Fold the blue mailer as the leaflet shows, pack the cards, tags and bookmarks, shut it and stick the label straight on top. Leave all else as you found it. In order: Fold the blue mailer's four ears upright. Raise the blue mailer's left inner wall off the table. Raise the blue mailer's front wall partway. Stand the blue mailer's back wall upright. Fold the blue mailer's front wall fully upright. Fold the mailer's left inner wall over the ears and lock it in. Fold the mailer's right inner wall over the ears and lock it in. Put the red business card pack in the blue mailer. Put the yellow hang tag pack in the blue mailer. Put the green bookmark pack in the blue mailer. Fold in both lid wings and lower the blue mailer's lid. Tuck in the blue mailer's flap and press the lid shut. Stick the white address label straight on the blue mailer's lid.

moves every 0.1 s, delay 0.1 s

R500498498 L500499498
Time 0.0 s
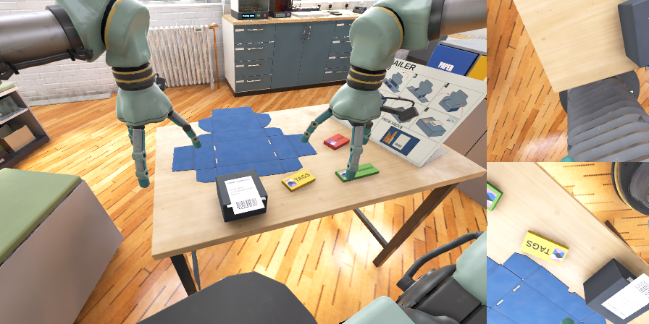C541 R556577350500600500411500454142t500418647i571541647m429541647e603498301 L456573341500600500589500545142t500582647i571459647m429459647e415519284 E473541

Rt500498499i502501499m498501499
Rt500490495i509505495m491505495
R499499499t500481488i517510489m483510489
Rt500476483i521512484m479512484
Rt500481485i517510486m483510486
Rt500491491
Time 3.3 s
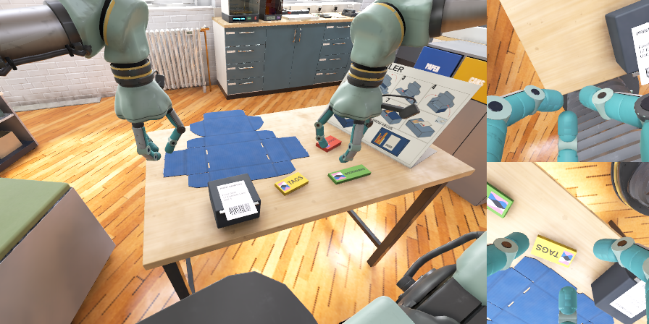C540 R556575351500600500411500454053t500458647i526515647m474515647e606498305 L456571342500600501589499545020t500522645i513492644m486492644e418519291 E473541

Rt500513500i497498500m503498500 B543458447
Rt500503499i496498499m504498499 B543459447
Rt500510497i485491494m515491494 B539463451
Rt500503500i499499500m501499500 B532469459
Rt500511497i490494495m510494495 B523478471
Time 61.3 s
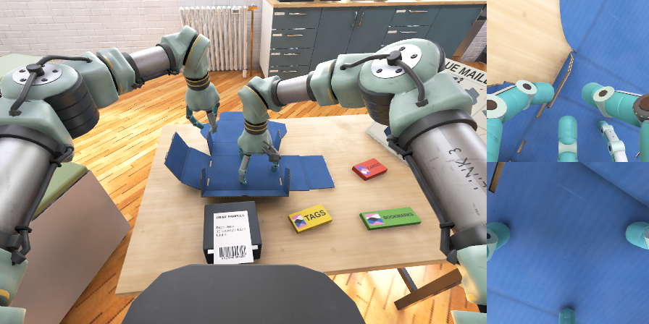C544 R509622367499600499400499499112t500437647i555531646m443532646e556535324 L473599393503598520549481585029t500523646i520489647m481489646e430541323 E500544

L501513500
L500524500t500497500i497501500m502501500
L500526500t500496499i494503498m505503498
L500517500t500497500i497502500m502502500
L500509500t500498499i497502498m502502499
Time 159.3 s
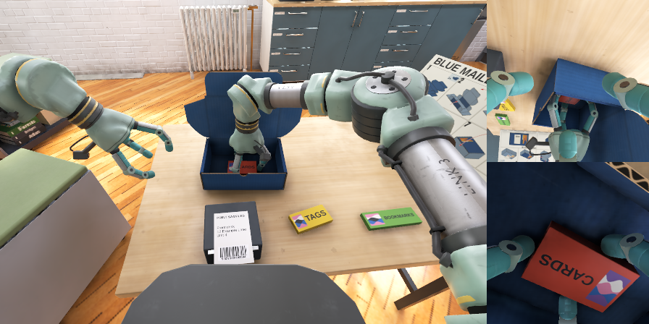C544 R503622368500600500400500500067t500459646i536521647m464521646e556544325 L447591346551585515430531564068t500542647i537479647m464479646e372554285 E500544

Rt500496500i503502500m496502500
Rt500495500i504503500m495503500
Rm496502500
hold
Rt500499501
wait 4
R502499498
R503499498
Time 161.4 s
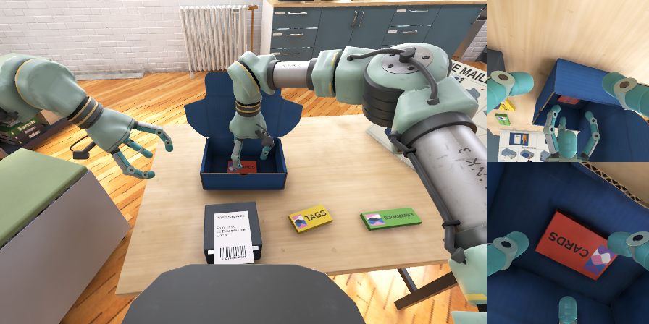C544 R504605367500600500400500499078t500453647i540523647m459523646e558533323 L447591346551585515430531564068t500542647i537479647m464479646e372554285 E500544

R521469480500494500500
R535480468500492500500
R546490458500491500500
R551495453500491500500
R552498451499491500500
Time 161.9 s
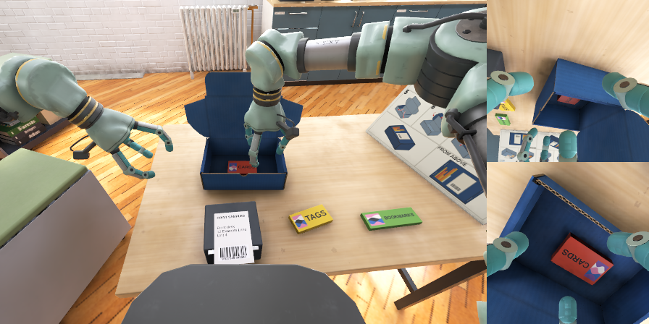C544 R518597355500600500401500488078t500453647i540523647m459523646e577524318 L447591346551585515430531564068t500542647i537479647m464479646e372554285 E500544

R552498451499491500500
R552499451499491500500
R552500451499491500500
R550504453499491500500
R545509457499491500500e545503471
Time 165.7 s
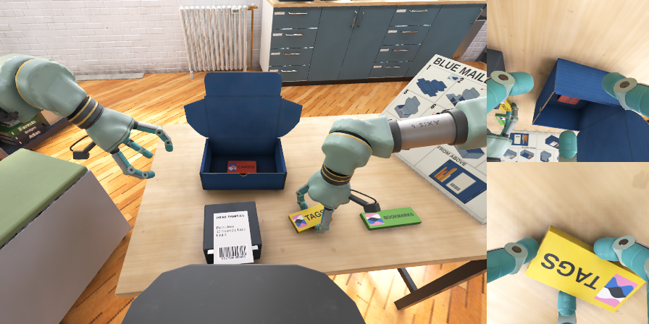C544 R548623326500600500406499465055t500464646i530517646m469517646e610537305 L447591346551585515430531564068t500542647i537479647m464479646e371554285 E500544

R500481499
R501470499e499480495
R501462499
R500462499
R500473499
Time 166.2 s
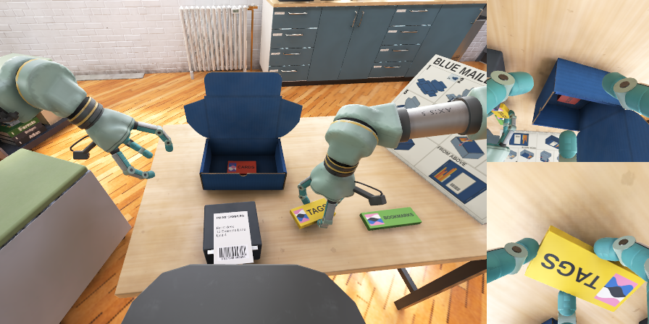C544 R549615326500600500406500465055t500464646i530517646m469517646e611532303 L447592346551585515430531564068t500542647i537479647m464479646e371554285 E500544

hold
hold
R501498499
hold
hold
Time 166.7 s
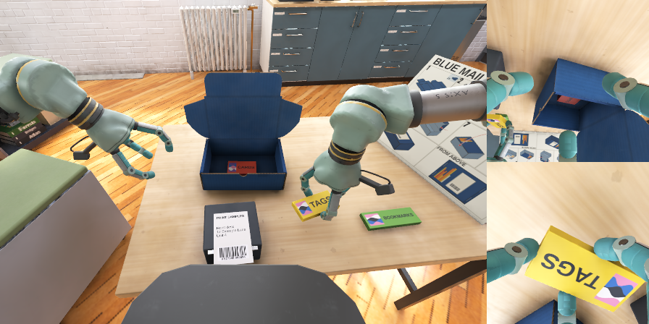C544 R548608326500600500406500465055t500464646i530517646m469517646e611528301 L447592346551585515430531564068t500542647i537479647m464479646e371554285 E500544

R499483500500502500500i488495496m512495496
R496470503500505500500
R486466513500507500500
R475473523500508500500
R464484534500509500500
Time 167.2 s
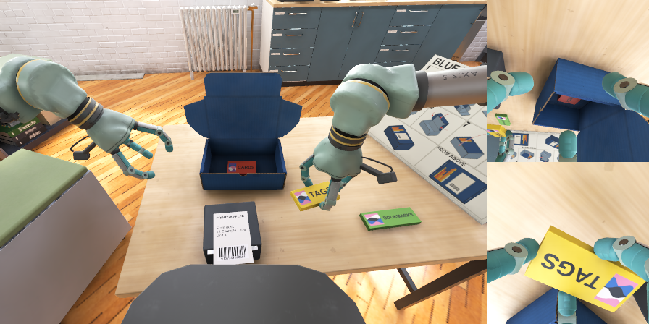C544 R546600329500600500405500470055t500464646i530517646m469517646e610524301 L447592346551585515430531564068t500542647i537479647m464479646e371554285 E500544

R457492541500509500500
R454498544500509500500
R452499544500509500500
R452499544501509500500
R453499544501509500500
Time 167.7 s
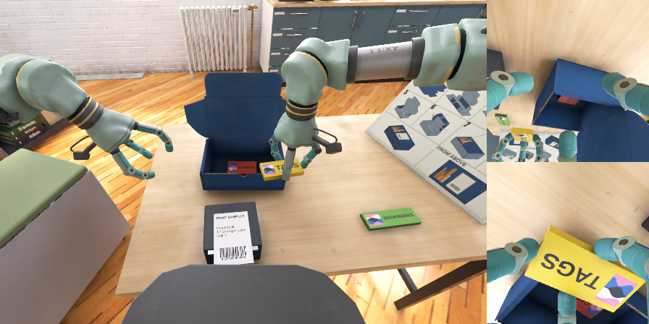C544 R527597347500600499401500483055t500464646i530517646m469517646e590523312 L447592346551585515430531564068t500542647i537479647m464479646e372554285 E500544

R454501543501510500500
R456504542501510501500
R464512535501508501500
R474522525501506501500
R486537514
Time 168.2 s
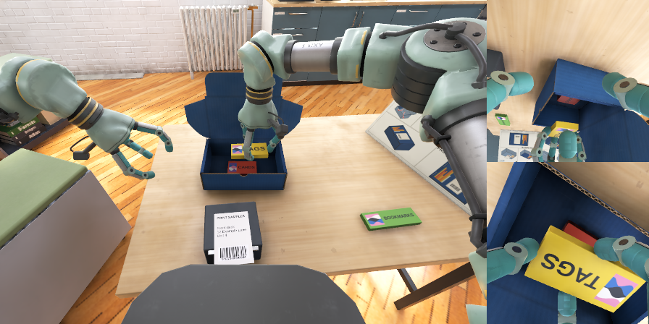C544 R509600365500600499400500496055t500464646i530517646m469517646e565528321 L447592346551585515430531564068t500542647i537479647m464479646e372554285 E500544

R494547506501502500500
R499545501
R500534499501501500500
R501518499
hold
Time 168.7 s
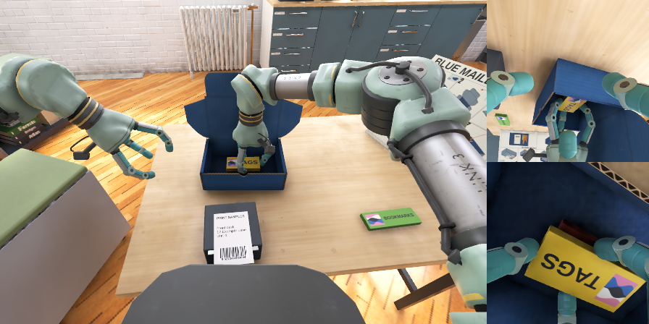C544 R506617367500600499400500499055t500464646i530517646m469517646e559540324 L447592346551585515430531564068t500542647i537479647m464479646e372554285 E500544

hold
Rt500505499i491497498m509497498
Rt500502499i497499499m503499499
Rt500499500i501500500m499500500
Rt500498500i502501500m498501500
Rt500497500i502501500m498501500
Rt500498500
Rt500496500i504502500m496502500
Ri504503500m496503500
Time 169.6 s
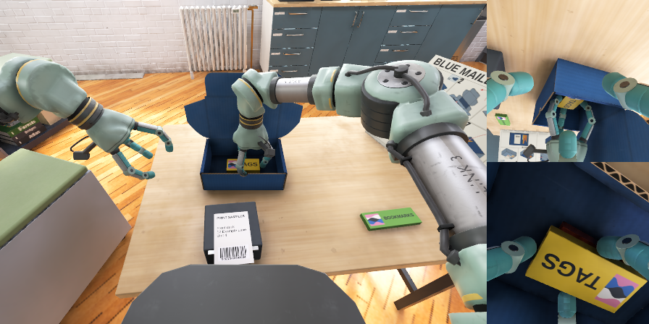C544 R506618367500600500400500499061t500461646i533518646m467518646e559541324 L447592346551585515430531564068t500542647i537479647m464479646e372554285 E500544

Rt500497500i504503500
Rm498502500
hold
hold
R501486499
R501474499t500499501
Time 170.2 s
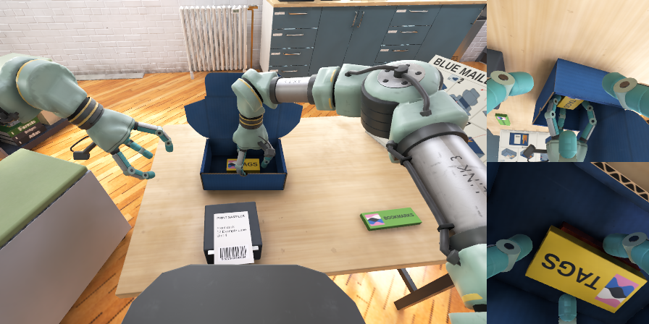C544 R506618367500600500400500499070t500457646i538521646m463521646e559541324 L447592346551585515430531564068t500542647i537479647m464479646e372554285 E500544

R501464499
R501462498t500495500i504503500m496503500
R503461497500502500500t500493500i506504501m494504501
R509463495500503500500
R523471487500505500500t500497500i503502500
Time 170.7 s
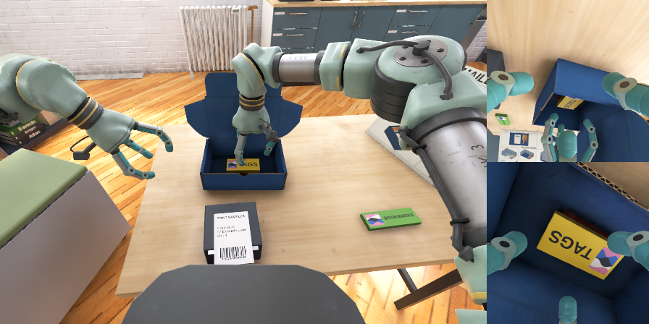C544 R507602367500600500400500501082t500450647i542524647m458524647e560531322 L447592346551585515430531564068t500542647i537479647m464479646e372554285 E500544

R539480479500506500500
R553489473500507500500
R559495470500507500500e560489483
R561498469499507500500e560491479
R560499468499507500500
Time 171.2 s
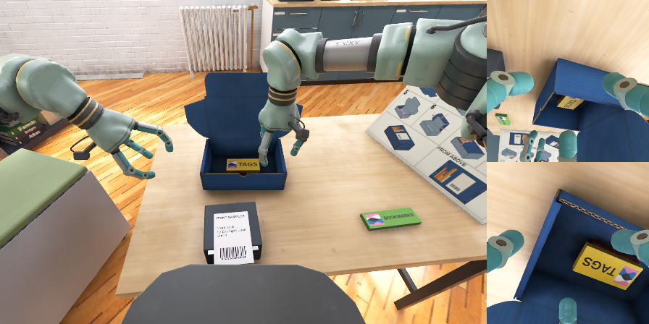C544 R524597358500600500400500510084t500449647i544525647m457525647e578526318 L447592346551585515430531564068t500542647i537479647m464479646e372554285 E500544

R560499468499507500500
R561499469500507500500
R561499469500507500500
R561499469500507500500
R561499468499507500500
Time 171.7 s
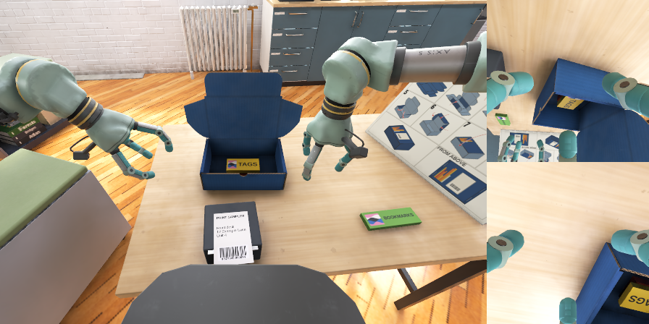C544 R553597344500600500402499521084t500449647i544525647m457525647e608524302 L447592346551585515430531564068t500542647i537479647m464479646e371554285 E500544

R561499468499507500500
R561499468499507500500
R560500469500507500500
R559504469500507499500e538510452
R557510470500507499500e534517454
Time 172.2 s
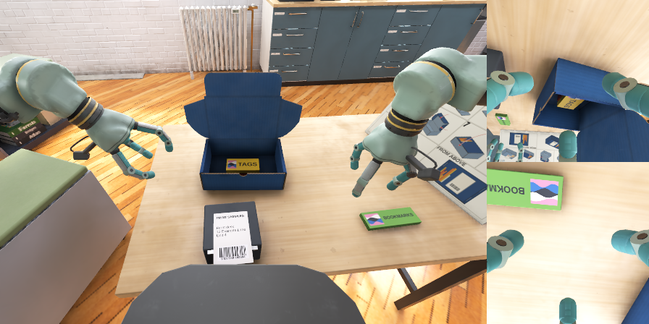C544 R576598332499600500405499530084t500449647i544525647m457525647e625527286 L447592346551585515430531564068t500542647i537479647m464479646e371554285 E500544

R553521472499506499500e531529459
R546528476499506500500
R530524484
R515512492
R504503497500501499500
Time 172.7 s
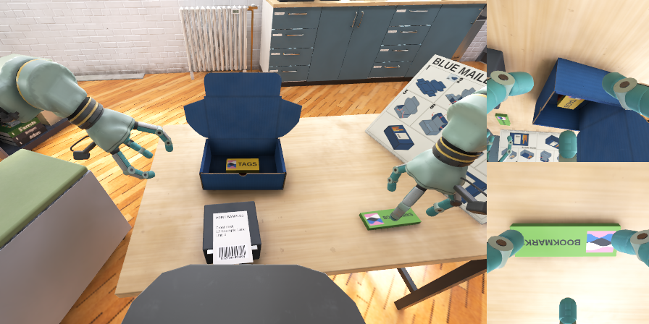C544 R595607323499600500407499538085t500449647i544525647m457525647e638538268 L447592346551585515430531564068t500542647i537479647m464479646e371554286 E500544

hold
hold
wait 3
R499498500
R498498500
hold
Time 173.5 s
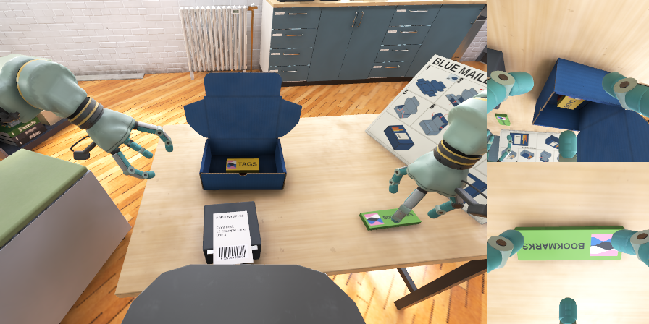C544 R596607322500600499408500538085t500449647i544525647m457525647e639538267 L447592346551585515430531564068t500542647i537479647m464479646e371554286 E500544

hold
hold
R500519499500499500500t500501500i499499500m501499500
R500537500i499500500m500500499
R500546500500499500500e499522510
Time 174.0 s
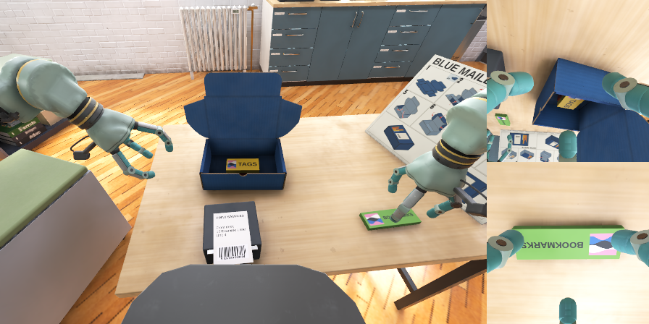C544 R596610323500600499408500538084t500450647i543525647m457525647e639540269 L447592346551585515430531564068t500542647i537479647m464479646e371554286 E500544

R500540500
R500525499
hold
hold
Rt500504500i497498500m503498500
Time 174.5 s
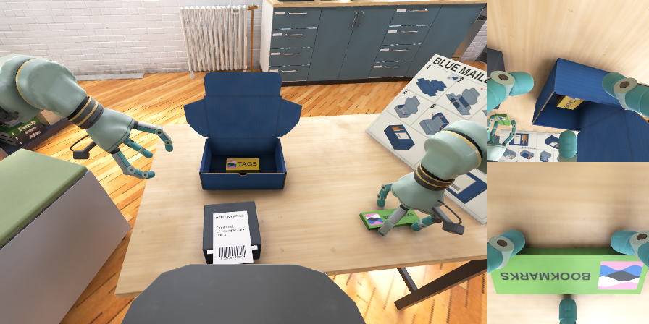C544 R595623323500600499407500538083t500450647i543525647m457525646e639545270 L447591346551585515430531564068t500542647i537479647m464479646e371554285 E500544

Ri496497500m504498500
Rt500507499i491494499m509495499
Rt500511498i486491497m514492498
Rt500508499i490494499m510494499
Rt500510499i489494498m511494498
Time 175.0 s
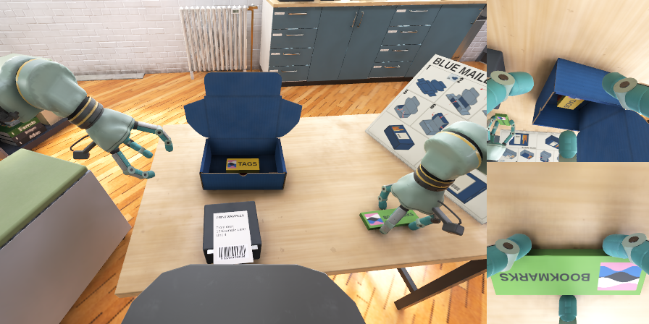C544 R596623323500600499407500538061t500460645i533518645m467519645e639545270 L447591346551585515430531564068t500542647i537479647m464479646e371554285 E500544

Rt500507499
Rt500506499
Rt500508499i490497498m514492497
Rt500508499i489497498
Ri490498498m515491497
Rm514492497
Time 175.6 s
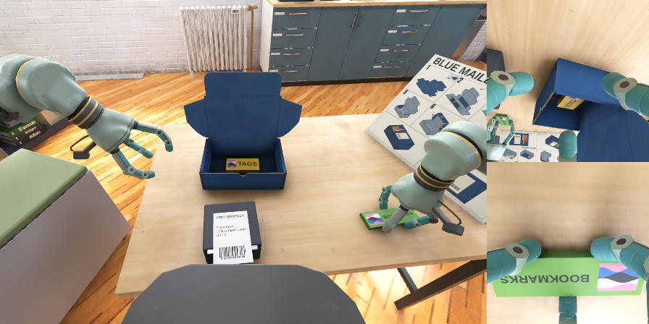C544 R596623323500600500407500538054t500466646i529513645m467519646e639545270 L447591346551585515430531564068t500542647i537479647m464479646e371554286 E500544

Ri491500498
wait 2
R500496499i490501498m514491496
R500492499
R500481499
R499470499
R499462499
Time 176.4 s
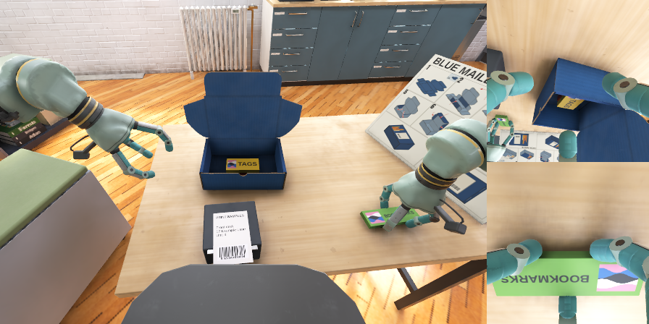C544 R596619323500600500407500537053t500466646i528514645m466519646e639544269 L447591346551585515430531564068t500542647i537479647m464479646e371554285 E500544

R499461499i490502498
R500472499
R500485499
Rt500506498i492496498m515492496
hold
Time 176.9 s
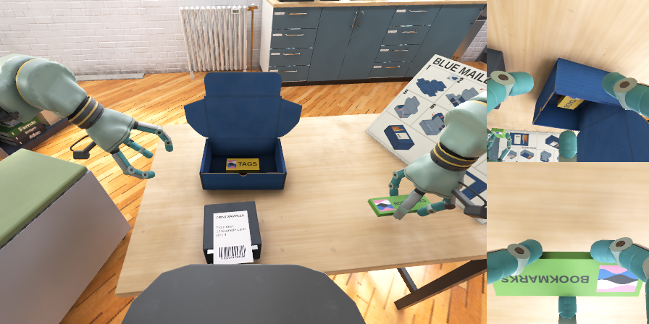C544 R596608323500600500407500538053t500466646i527515645m466519646e639541268 L447591346551585515430531564068t500542647i537479647m464479646e371554286 E500544

hold
R486484505
R472470512500501500500i492500498
R457466518500502500500
R449473521500503500500t500505499i491501498m514491496e471475543
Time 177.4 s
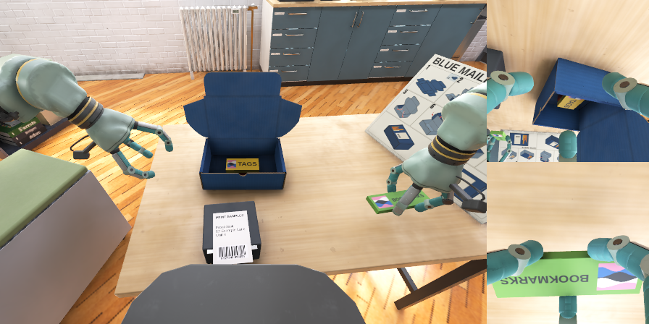C544 R592604325500600500407500538052t500467645i528512645m466519646e637538271 L447591346551585515430531564068t500542647i537479647m464479646e371554286 E500544

R444484523
R441491524500502500500
R440497524500502500500
R440498525501503501500
R440499525501503501500i491502498
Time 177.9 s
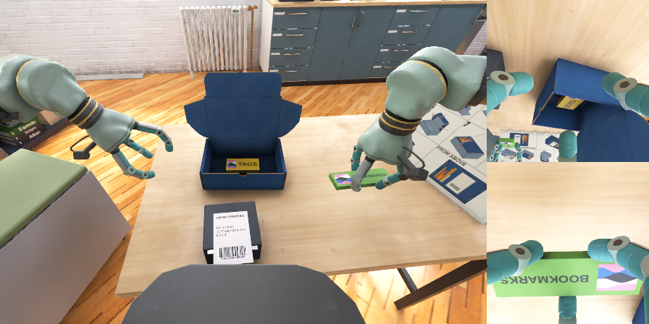C544 R566597336500600499409501541052t500467645i527512645m466519646e619530295 L447592346551585515430531564068t500542647i537479647m464479646e371554285 E500544

R440499525
R440499524500502500500
R440498525500502500500e445498536
R440499525501502500500e443499533
R440498525501502501500e442500529
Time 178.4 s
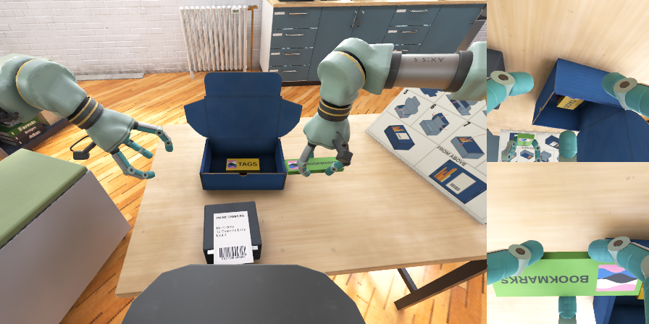C544 R543597346500600499410501544052t500467645i527513645m466519647e602529308 L447592346551585515430531564068t500542647i537479647m464479646e371554285 E500544

R441499524501502501500
R441499524500503501500
R441500525500503500500
R442502524
R450507521501502500500
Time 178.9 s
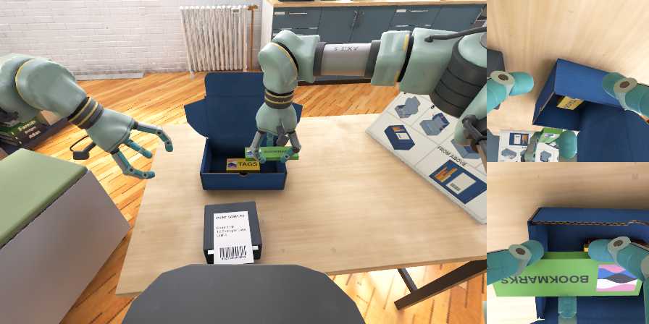C544 R517597357500600499412501548052t500467645i527513645m466519647e576529319 L447592346551585515430531564068t500542647i537479647m464479646e372554285 E500544

R460516516
R476530510i491503498
R489540505
R497539501
R500530499
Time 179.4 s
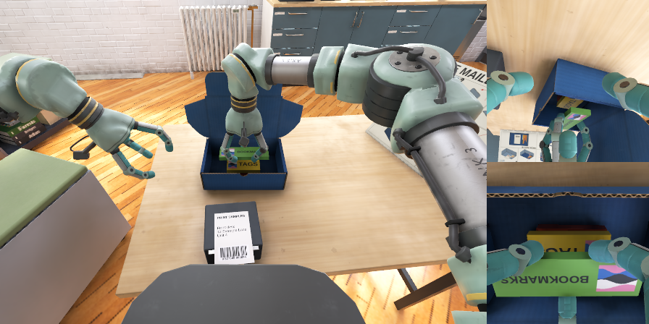C544 R501606364500600499413501549052t500468645i527514645m466519647e558537324 L447592346551585515430531564068t500542647i537479647m464479646e372554285 E500544

R501517498i493497498
hold
hold
R501499499t500504499i494500498m511494497
Rt500501500i498500500m504498500
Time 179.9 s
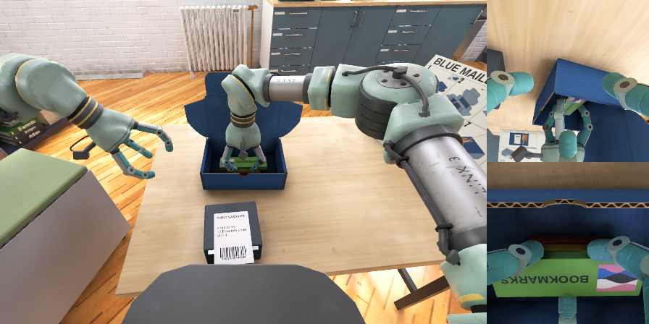C544 R501615364500600500413500549052t500468645i527512645m466519647e558542324 L447591346551585515430531564068t500542647i537479647m464479646e372554285 E500544

Rt500499500i501501500m499500500
Rt500498500i502502500m498501500
Rt500497500i503503500m497501500
Rt500497500m498501500
hold
Rm501500500
Rt500496500i504503500m499501500
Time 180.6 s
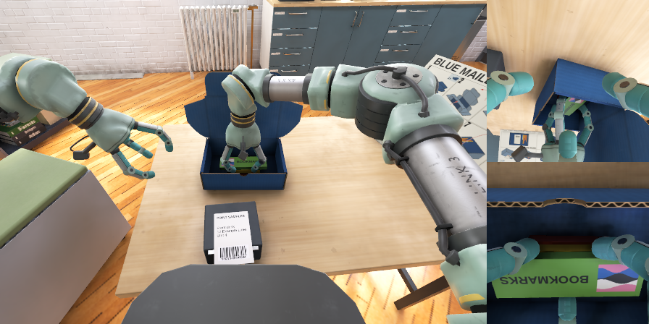C544 R501615364500600500413500549060t500463646i531515645m462521647e558542324 L447592346551585515430531564068t500542647i537479647m464479646e372554285 E500544

Rt500495501i506505501m500501500
Rt500495501i506505501
Ri504504501
Rt500496500i504504501m498501500
Rt500496500i504503500m497501500
